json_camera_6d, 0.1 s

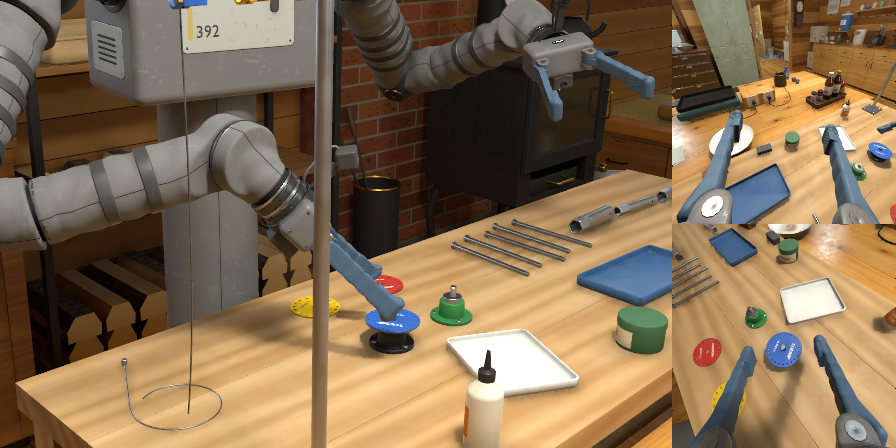R 51 80 1114, 67 64 37, 20 32 -93, 92. L 373 -177 1254, 25 56 -79, -96 24 -13, 124. Camera 526, 2 -94 -33
{"right": {"position": [0.051, 0.080, 1.114], "rotation": [0.712, -0.696, -0.092, 0.196, 0.324, -0.926], "gripper": 0.092}, "left": {"position": [0.373, -0.177, 1.254], "rotation": [-0.116, -0.791, -0.601, -0.962, 0.239, -0.130], "gripper": 0.124}}

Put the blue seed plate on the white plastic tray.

{"right": {"position": [0.055, 0.088, 1.119], "rotation": [0.722, -0.687, -0.084, 0.204, 0.327, -0.923], "gripper": 0.092}, "left": {"position": [0.373, -0.177, 1.254], "rotation": [-0.116, -0.791, -0.601, -0.962, 0.239, -0.129], "gripper": 0.124}}
